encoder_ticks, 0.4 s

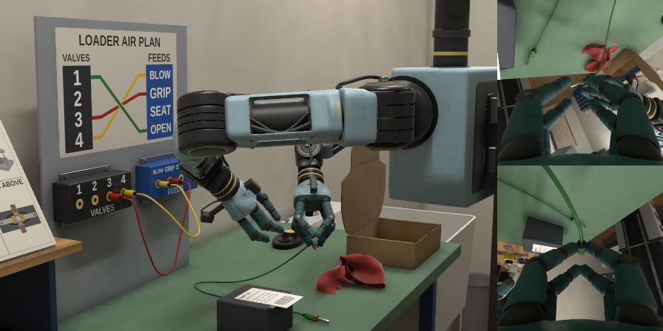R joints 97 43 -123 102 -40 55 -7, 370 -77 1054, -40 56 -73, -81 -59 0, 7, tips 18 -10 130, 19 14 131, -19 6 130, -19 -5 130. L joints 89 42 -109 96 -40 52 -31, 420 26 1089, -28 -70 -66, 59 -66 45, 23, tips 18 19 131, 19 -19 131, -19 -19 131, -19 19 131. Torso joints 864. Base. Camera -412 1306 1444, 56 -81 -15, -82 -57 0
3150,2542,646,3206,1592,2674,1967,7,18,-10,130,19,14,131,-19,6,130,-19,-5,130,3062,2522,803,3145,1588,2639,1698,23,18,19,131,19,-19,131,-19,-19,131,-19,19,131,864,0,0,2048

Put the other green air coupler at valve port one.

3201,2654,627,3264,1586,2641,2041,0,19,0,126,19,-2,124,-19,-9,122,-19,9,122,3074,2388,776,3054,1538,2776,1659,23,18,19,131,19,-20,131,-19,-20,132,-19,19,132,864,0,0,2048
